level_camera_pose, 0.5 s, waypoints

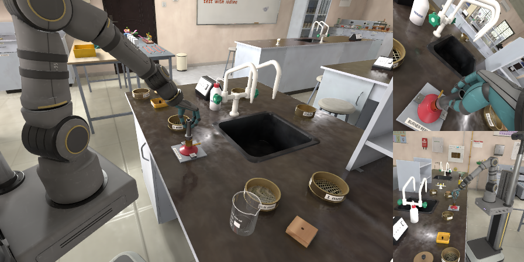R -23 380 668, -1 100 0, 96 1 29, 12, tips 11 27 104, 20 50 105, 5 52 105. Camera 503, 1 52 85, 100 -2 0
R494595417499600500596501529012t500500500i500500500m500500500

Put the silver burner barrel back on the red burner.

R495595416500600500569500428000t504515495i498491497m500494498
